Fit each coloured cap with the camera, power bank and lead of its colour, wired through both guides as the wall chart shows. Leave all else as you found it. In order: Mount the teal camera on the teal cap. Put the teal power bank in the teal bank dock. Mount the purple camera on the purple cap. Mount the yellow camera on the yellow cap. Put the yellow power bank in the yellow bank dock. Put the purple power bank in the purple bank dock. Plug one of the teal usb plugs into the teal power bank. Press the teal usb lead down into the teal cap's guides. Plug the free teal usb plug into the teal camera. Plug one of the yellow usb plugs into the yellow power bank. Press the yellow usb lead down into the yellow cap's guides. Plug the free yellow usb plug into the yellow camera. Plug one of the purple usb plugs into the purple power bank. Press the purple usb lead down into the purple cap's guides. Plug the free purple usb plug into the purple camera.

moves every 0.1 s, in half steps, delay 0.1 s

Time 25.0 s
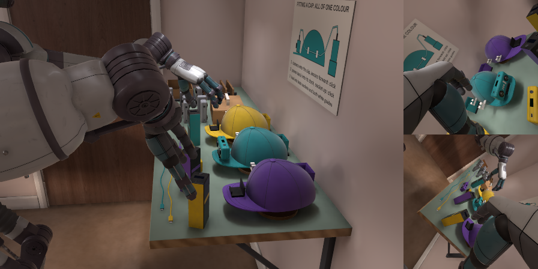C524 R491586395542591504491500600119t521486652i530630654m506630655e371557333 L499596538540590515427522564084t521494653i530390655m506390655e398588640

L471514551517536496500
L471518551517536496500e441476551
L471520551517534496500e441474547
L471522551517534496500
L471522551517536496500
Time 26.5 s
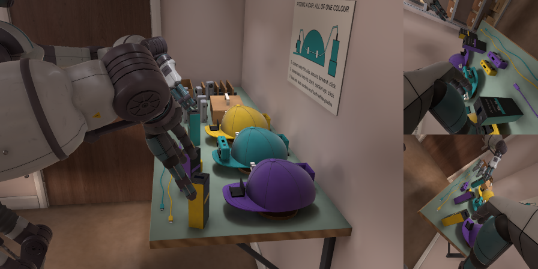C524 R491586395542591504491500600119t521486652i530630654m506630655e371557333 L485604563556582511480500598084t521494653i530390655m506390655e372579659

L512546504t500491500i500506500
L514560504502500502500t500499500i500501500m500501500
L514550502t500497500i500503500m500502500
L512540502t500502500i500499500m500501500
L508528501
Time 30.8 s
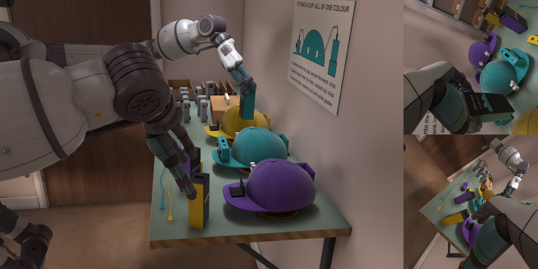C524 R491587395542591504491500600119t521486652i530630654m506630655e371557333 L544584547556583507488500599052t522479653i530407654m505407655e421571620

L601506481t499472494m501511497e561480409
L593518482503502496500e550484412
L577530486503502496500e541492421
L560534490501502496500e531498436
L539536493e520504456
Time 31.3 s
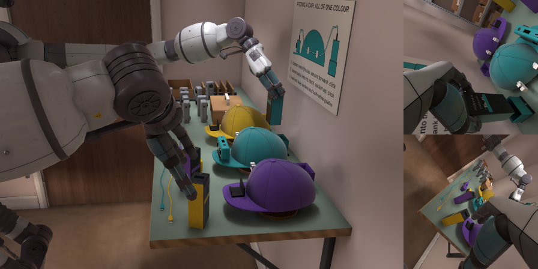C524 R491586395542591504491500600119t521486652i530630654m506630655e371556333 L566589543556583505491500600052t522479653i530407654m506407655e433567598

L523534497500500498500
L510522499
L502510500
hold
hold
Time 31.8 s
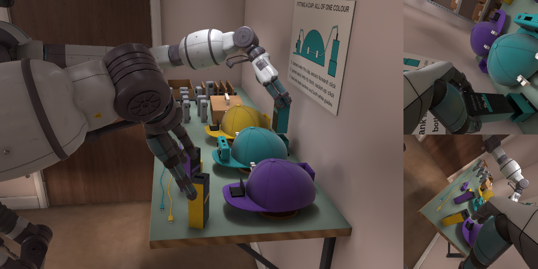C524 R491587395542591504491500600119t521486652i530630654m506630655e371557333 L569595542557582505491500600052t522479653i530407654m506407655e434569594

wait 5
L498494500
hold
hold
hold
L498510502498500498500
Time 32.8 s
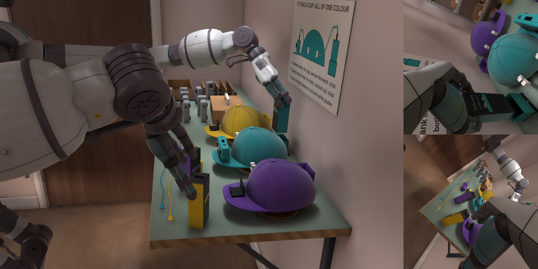C524 R491587395542591504491500600119t521486652i530630654m506630655e371557333 L569595542557582505491500600052t522479653i530407654m506407655e434569594

L498522502497500496500
L496532503497498496500
L496528501497498496500
L498524500
L498522498502500498500
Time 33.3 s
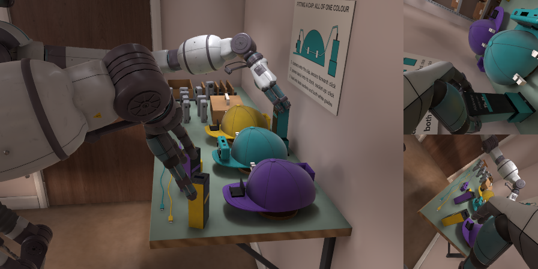C524 R491587395542591504491500600119t521486652i530630654m506630655e371557333 L569601543559581504490503599052t522479653i530407654m506407655e432575597

L499518496
L499512494504502501500
L498504498
L498498498502500500500
hold
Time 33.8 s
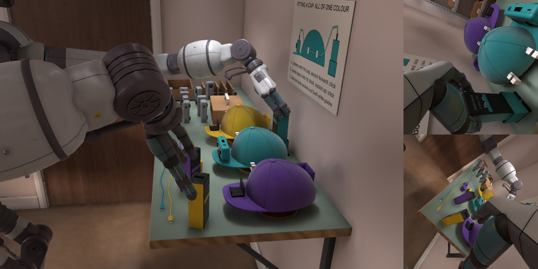C524 R491587395542591504491500600119t521486652i530630654m506630655e371557333 L569605542559581506490500600052t521479653i530407654m506407655e432576596

hold
hold
L498516500t503459489i499527494m500516496
L498536500t503454486i499530492m500518495
L498548500t504452484i499532491m500519494e496520501
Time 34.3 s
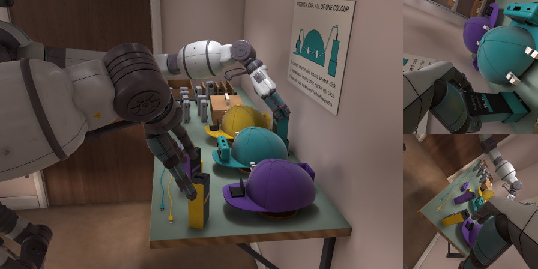C524 R491587395542591504491500600119t521486652i530630654m506630655e371557333 L569609542559581506490500599051t522479653i530408654m506407655e432578596

L500540500e496516501
L500532500e496512501
L498528500
L498522498502500498500
L498528500
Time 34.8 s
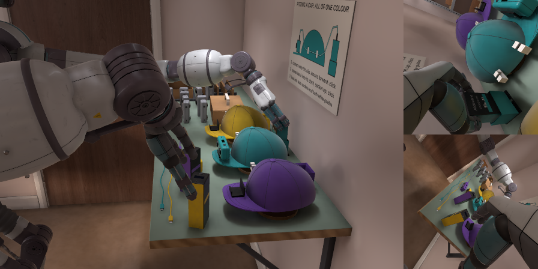C524 R490586395542591504491500600119t521486652i530630654m506630655e371557333 L569616542559580506490500599051t521479653i530408654m506407655e431581596

L500536502
L500544502500500502500
L502548502
L500552502
hold
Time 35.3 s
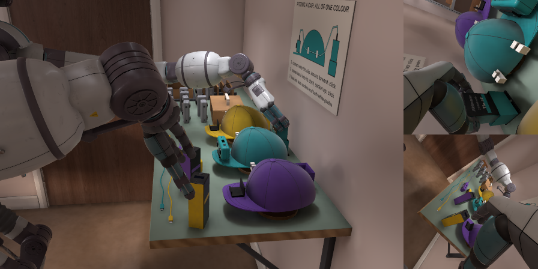C524 R490586395542590504491500600119t521486652i530630654m506630655e371557333 L569617542561579506489501599051t517479652i529408654m505407655e431583596

hold
hold
L502522502502502502500t504474496i500516497m501510498
L500498500500500500500t501500500i500500501m500501500
L500492500t500501500i500499500m500499500
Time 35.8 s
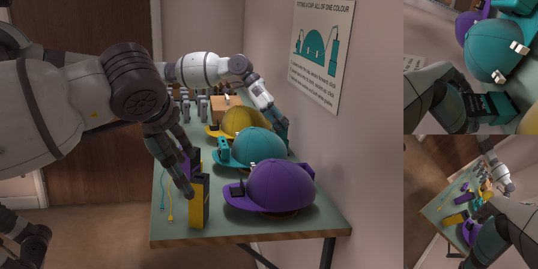C524 R491587395542591504491500600119t521486652i530630654m506630655e371557333 L569617542561579507488501599054t517481653i529407655m505406655e430583597

hold
Lt500499500i500499500m500499500
Lt499500500i500499500m500499500
Lt500504500i500496500m500495500
Lt502506500i500492500m500493500
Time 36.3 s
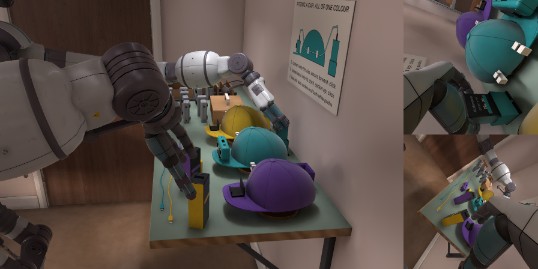C524 R490586395542591504491500600119t521486652i530630654m506630655e371557333 L568616542561579506488501599058t516483653i529405655m505404655e430583598

Lt504508500i501489500m501491499
Lt504504500i501493500m501495499
Li501497500
L494492499t501499500
L482472498
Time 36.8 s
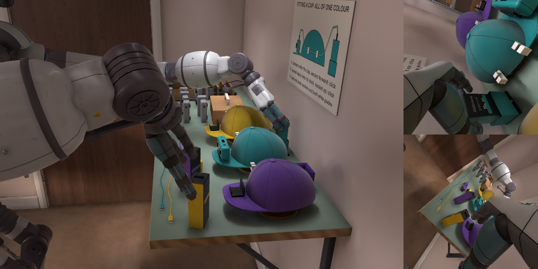C524 R491586395542591504491500600119t521486652i530630654m506630655e371557333 L568616542561579506488501599073t521489653i530395655m506396654e430583598

L468454496500498500500t501495500i500503500m500503500e487484539
L458450494498494502500t501492500i500506500m500506500
L451460491494488503500t500489500i500509500m500509500
L443476486489480505500t500488500i500511500m500510500
L440486482489474507500t500499500i500501500m500501500
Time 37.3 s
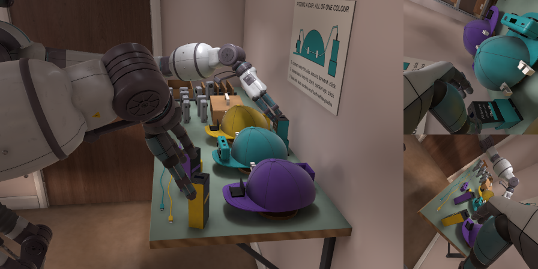C524 R490586395542591504491500600119t521486652i530630654m506630655e371557333 L558606540559580509480504598053t521478653i530404655m506405654e425581610

L434494479487470508500t501487498i500509498m500504499
L430494477485466508500t500502500i500502500m500502500
L428498478483464510500t500498500i500504500m500504500e470508542
L429498476483464510500i500498501m500500501
L428500478483464510500t501483497i500510498m500504499
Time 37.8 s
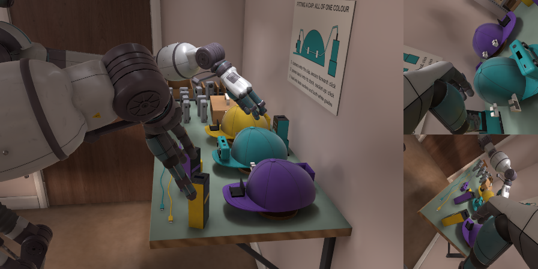C524 R490586395542591504491500600119t521486652i530630654m506630655e371557333 L540605535550585515452513587046t521475653i530409654m506408654e417583621

L429500476485464510500t500501500i500500501m500500501
L430498479485464510500t500502501i500500501m500501500
L428500478485464510500t499507502m500501501
L428502478485464508500t500502501
L430502479485464508500m500501500e492518501
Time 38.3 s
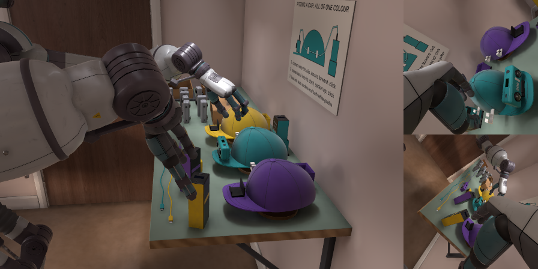C524 R491586395542591504491500600119t521486652i530630654m506630655e371557333 L521605530538591516427519565042t521473653i530411655m506411655e413589624

L432508479485464510500e494518497
L434514479485464510500e497520494
L434526479485464510500i500500499
L436532481487464510500
L438536482487464510500
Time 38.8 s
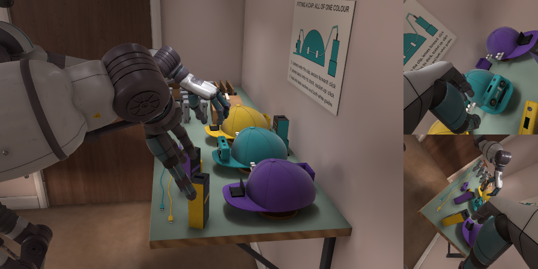C524 R491586395542591504491500600119t521486652i530630654m506630655e371557333 L504609525526595514409520537042t521473653i530411654m506411655e411596623

L440538482487462510500
L440540482485462510500
L440540482485464510500e497536477
L438540482487464510500
L440538482487466510500
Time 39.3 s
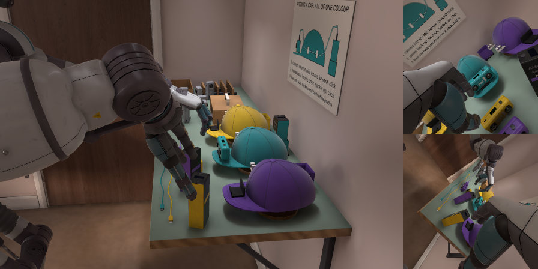C524 R491586395542591504491500600119t521486652i530630654m506630655e371557333 L488618521516599507401515504042t521473653i530411654m506411655e410606618

L448534485489470509500
L457528488491476509500
L469520490493482507500
L481514493496488503500
hold
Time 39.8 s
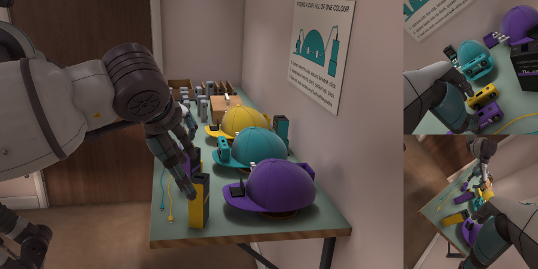C524 R491586395542591504491500600119t521486652i530630654m506630655e371557333 L478624518510600501402510483042t521473653i530411654m506411655e408614613

L498504500
hold
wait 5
L500502500
hold
hold
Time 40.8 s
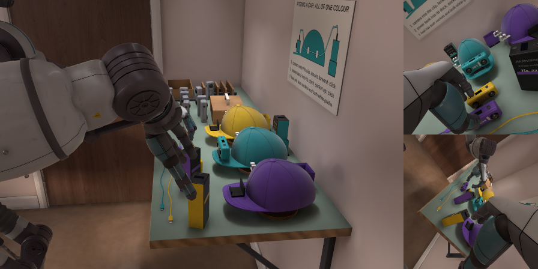C524 R491586395542591504491500600119t521486652i530630654m506630655e371557333 L478625517509600501402510483042t521473653i530411654m506411655e408614613

hold
L498518498500498502500t500497500i500501500m500503500e500502500
L497538494t500499500i500499500m500501500e494510497
L499546496t501489498i500506499m500504499
L500540498t500499500i500500501m500501500
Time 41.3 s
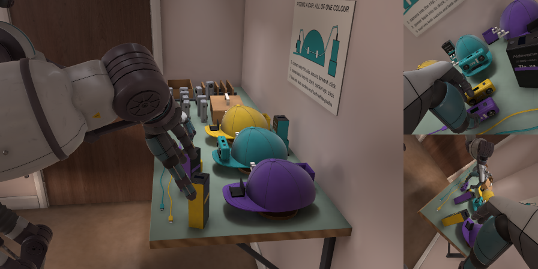C524 R491586395542591504491500600119t521486652i530630654m506630655e371557333 L477632517508600502402509482034t522468652i530413654m506413654e407616613

L500530500i500503500m500501500
L498522500t500492498i500505499m500504499
L500510500t500501500i500501500m500501500
hold
Li500498501m500498501
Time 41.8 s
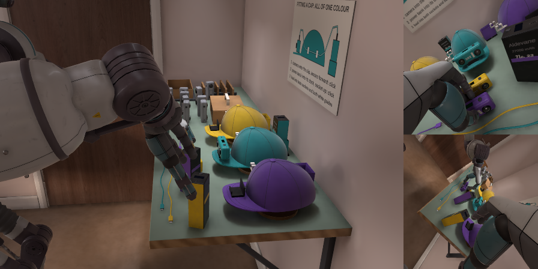C524 R491586395542591504491500600119t521486652i530630654m506630655e371557333 L477636517508600502402509482032t522467652i530414654m506415654e405618613

hold
hold
Lt500498500i500503500m500504500
Lt500496500i500505500m500505500
Li500505500m500505500
Lt500497501i500505500m500505500
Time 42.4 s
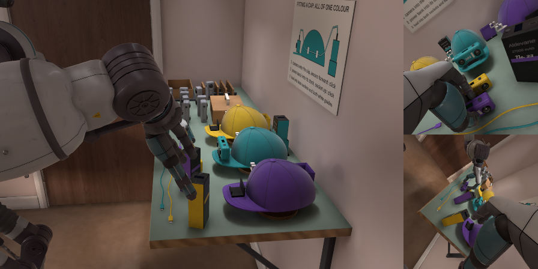C524 R491586395542591504491500600119t521486652i530630654m506630655e371557333 L477635517509600501402509482028t522466653i530418655m506418655e405618613

Lt500497501i500505500m500505500
Lt500501500i500501500m500501500
Lt501491497i500506498m500503498
Lt502480494i500512496m500506497
Lt502472491i500517494m501509496
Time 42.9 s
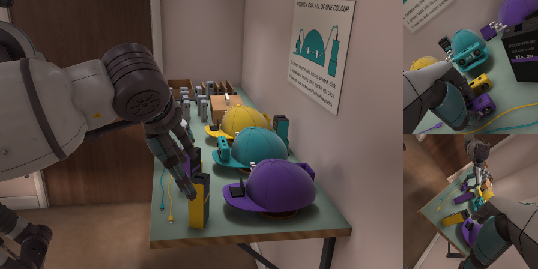C524 R491586395542591504491500600119t521486652i530630654m506630655e371557333 L477636517508600501402509482023t522465653i530421654m506421654e405618613

L500500500
Lt502473491i499517494m501510497
hold
L501482496
L505452493
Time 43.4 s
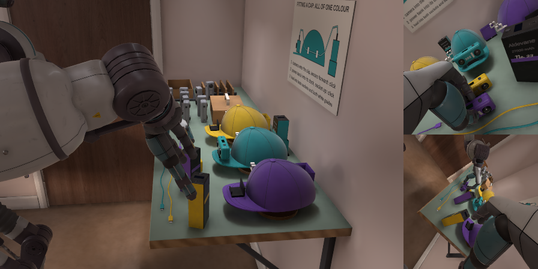C524 R491586395542591504491500600119t521486652i530630654m506630655e371557333 L477635516508600501402509482022t522464653i529422654m506421655e405618613

L510422483e539464479
L515410476502502498500e548456470
L518402468503502496500e555452463
L521398464501502496500e556450455
L526398457501502496500e557448449
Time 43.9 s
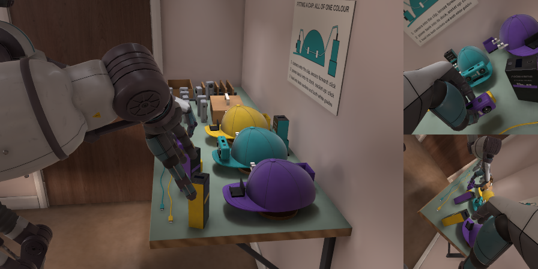C524 R491587395542591504491500600119t521486652i530630654m506630655e371557333 L481613510510599502402511483022t522464653i529422654m506421655e417608605

L531406452501504496500e554446443
L534424440501504496500e551452438
L542442431501504496500e547458434
L549462420501502494500e542466425
L554480410501502494500e537474420
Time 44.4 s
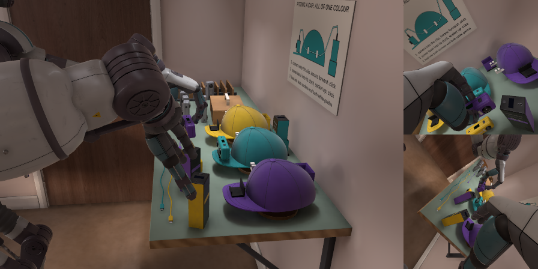C524 R491586395542591504491500600119t521486652i530630654m506630655e371557333 L491595495513599502402514486022t522464653i529422654m506421655e429596589

L559492405501504494500e536458426
L560500401501504494500e538428441
L561502403e536420444
L559510405499504494500e527448433
L557522407499504494500e516484423
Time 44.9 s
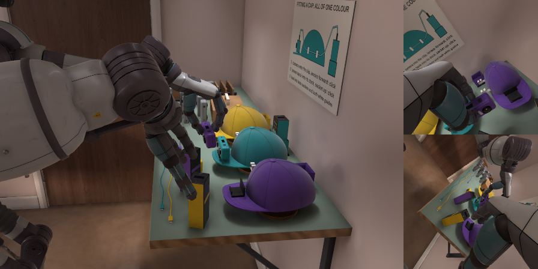C524 R491586395542591504491500600119t521486652i530630654m506630655e371557333 L507596468517598503402518489022t522464653i529422654m506422655e438582571

L554534410499504494500e510500423
L549544422499502494500e505508430
L541548435499502494500e500514441
L531544452e498516457
L523534467499502496500
